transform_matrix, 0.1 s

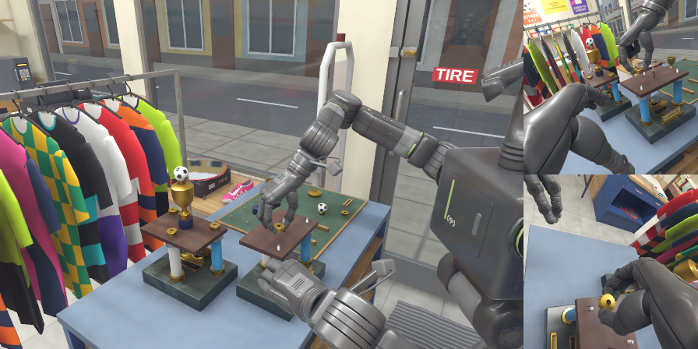R 499 -28 1155, 0 -1 -100, 94 34 -1, 18, tips 15 29 124, 23 62 125, 5 61 125, -10 42 56, -22 41 51. L 476 176 1137, -10 -56 -82, -64 67 -38, 96, tips 15 12 123, 21 -106 124, 4 -106 125, -13 -107 122, -28 -104 102. Base. Camera 563 691 1606, -3 -91 -40, -100 3 0
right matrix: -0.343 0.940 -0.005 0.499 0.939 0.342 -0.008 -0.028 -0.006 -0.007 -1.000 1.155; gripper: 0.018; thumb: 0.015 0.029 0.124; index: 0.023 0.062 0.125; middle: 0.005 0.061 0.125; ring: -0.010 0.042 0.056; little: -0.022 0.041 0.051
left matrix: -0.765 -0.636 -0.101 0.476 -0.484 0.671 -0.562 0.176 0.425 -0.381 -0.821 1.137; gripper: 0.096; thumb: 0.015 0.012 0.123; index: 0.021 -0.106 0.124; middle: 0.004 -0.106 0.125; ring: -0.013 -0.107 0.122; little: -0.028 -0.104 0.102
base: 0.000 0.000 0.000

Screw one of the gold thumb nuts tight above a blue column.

right matrix: -0.341 0.940 -0.001 0.499 0.940 0.341 -0.003 -0.029 -0.002 -0.002 -1.000 1.128; gripper: 0.003; thumb: 0.017 0.047 0.118; index: 0.022 0.053 0.122; middle: 0.005 0.053 0.122; ring: -0.011 0.042 0.056; little: -0.021 0.041 0.051
left matrix: -0.765 -0.636 -0.100 0.475 -0.485 0.672 -0.560 0.174 0.423 -0.380 -0.822 1.138
